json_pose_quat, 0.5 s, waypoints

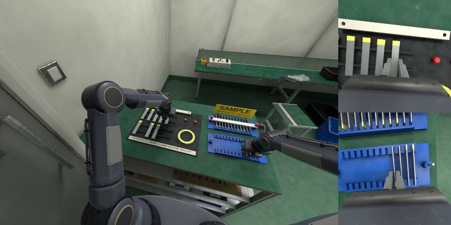R 471 -298 28, 33 0 -94, 1 -100 0, 8. L 604 165 28, 34 0 -94, -1 -100 0, 19. Base. Camera 53 19 636, 69 17 -70, 24 -97 0
{"right": {"position": [0.471, -0.298, 0.028], "rotation": [0.001, 0.986, 0.005, 0.168], "gripper": 0.008}, "left": {"position": [0.604, 0.165, 0.028], "rotation": [0.001, 0.985, -0.007, 0.172], "gripper": 0.019}, "base": [0.000, 0.000, 0.000]}

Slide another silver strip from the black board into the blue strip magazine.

{"right": {"position": [0.476, -0.281, 0.072], "rotation": [-0.034, 0.986, 0.019, 0.159], "gripper": 0.015}, "left": {"position": [0.598, 0.139, 0.087], "rotation": [0.024, 0.971, -0.169, 0.169], "gripper": 0.000}}
